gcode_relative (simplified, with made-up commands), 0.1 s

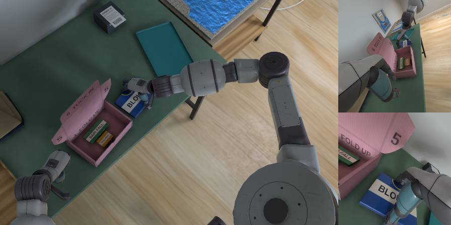R 801 -201 19, 0 0 -100, 99 15 0, 119, tips 21 -13 152, 30 134 152, 5 132 154. L 704 271 194, 0 0 -100, -55 83 0, 13, tips 21 -35 153, 23 -82 155, 8 -54 93. Base. Camera 312 320 1509, 20 -35 -91, -71 -70 11

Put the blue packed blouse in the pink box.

T1 G91 G1 X0.0 Y0.0 Z0.0 A0.0 B0.0 C0.0 S118.7
T1 M100 (thumb) 1.0 -1.0 -0.6
T1 M100 (index) 0.0 0.0 -1.1
T1 M100 (middle) -0.2 1.3 -1.5
